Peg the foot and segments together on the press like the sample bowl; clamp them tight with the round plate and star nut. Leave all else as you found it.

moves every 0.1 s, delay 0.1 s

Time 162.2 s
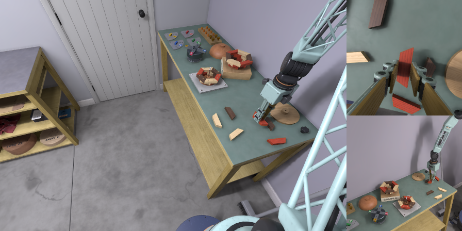C551 R621675392500600500591499542029e601482347

R480478552499506500500
R478482557500506500500
R477489559502506501500
R476497559503506501500
R477502559502507501500
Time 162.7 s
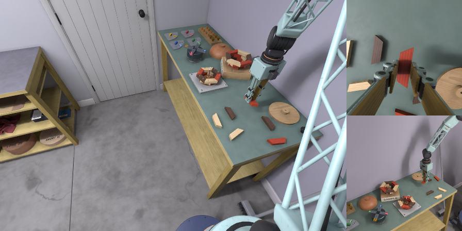C551 R611663419501600498595500532029e589484354

R477502559502507500500
R477501559503506500500
R477501559503506500500
R477502559503506500500
R477503559503507500500
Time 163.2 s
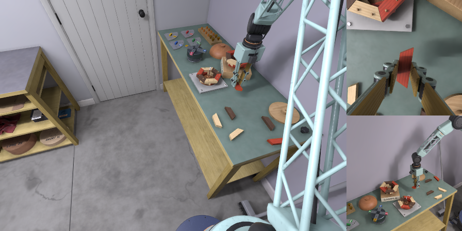C551 R598663451501600497598500520029e580499368

R477502558503507500500
R478501557503506500500
R481502550503505501500
R485502540503504500500
R491502525503503500500
